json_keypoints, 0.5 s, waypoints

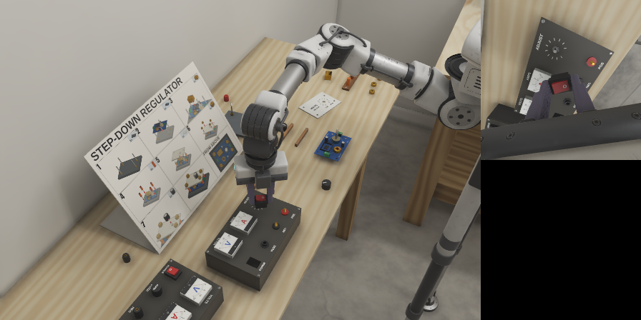R 482 509 131, 0 0 -100, -68 -73 0, 31. Base. Camera 43 1054 930, 48 -53 -70, -76 -65 -4
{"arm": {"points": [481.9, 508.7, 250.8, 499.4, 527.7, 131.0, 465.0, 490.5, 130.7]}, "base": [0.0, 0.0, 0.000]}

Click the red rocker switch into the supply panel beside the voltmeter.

{"arm": {"points": [420.3, 607.9, 239.8, 430.7, 611.1, 119.9, 411.4, 605.8, 119.7]}, "base": [-0.1, 0.1, 0.000]}
